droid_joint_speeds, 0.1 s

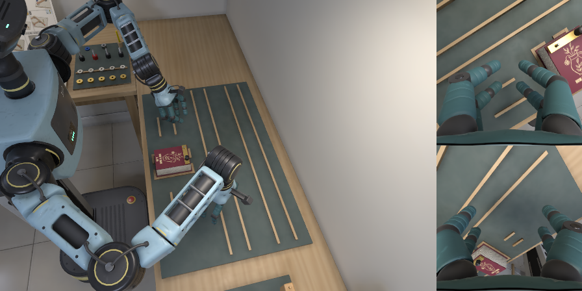R joints 81 56 -74 95 -94 99 -6, 502 -282 931, 0 0 -100, -71 -70 0, 93, tips 19 -55 131, 19 55 131, -19 55 131, -19 -55 131. L joints 102 51 -106 130 -109 62 -38, 440 89 912, 38 -25 -89, -54 -84 1, 24, tips 19 21 131, 19 -19 130, -19 -19 131, -19 19 131. Torso joints 639. Base. Camera 384 -607 1711, 17 55 -82, 97 -23 5

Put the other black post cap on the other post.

[0.00, 0.00, 0.00, 0.00, 0.00, 0.00, 0.00, 0.17, 0.000, 0.000, 0.000, 0.000, 0.000, 0.000, 0.000, 0.000, 0.000, 0.000, 0.000, 0.000, -0.12, 1.03, -0.15, 0.15, 0.10, -0.39, -1.36, 0.77, 0.000, 0.000, 0.000, 0.000, 0.000, 0.000, 0.000, 0.000, 0.000, 0.000, 0.000, 0.000, 0.000, 0.000, 0.000, 0.00]
